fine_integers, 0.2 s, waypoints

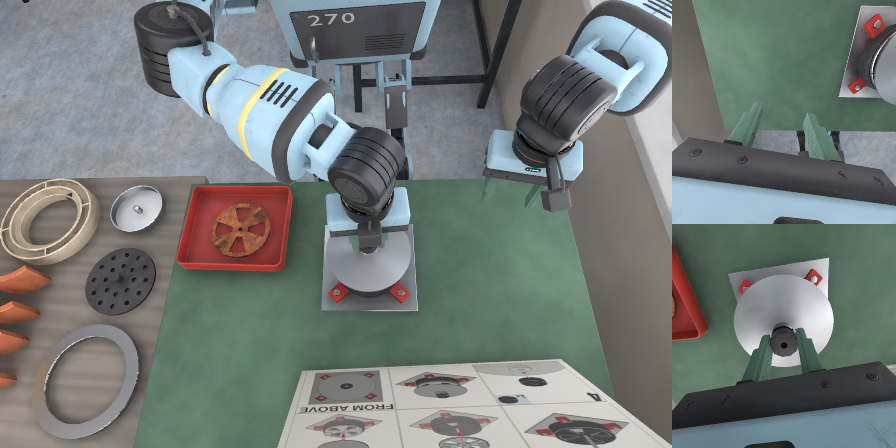R 577 1 963, 0 0 -100, -5 100 0, 31. L 529 220 1003, 0 -1 -100, -25 -97 1, 54. Base. Camera 850 -6 1569, -45 -7 -89, 1 100 -8
57653,67,96329,793,-31366,-13,3062,52903,22049,100343,31116,-3908,42,5368,0,0,0

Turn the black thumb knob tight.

57763,79,96340,-6641,-30667,-29,0,52937,22042,100329,31115,-3905,49,5368,-5,-6,-1
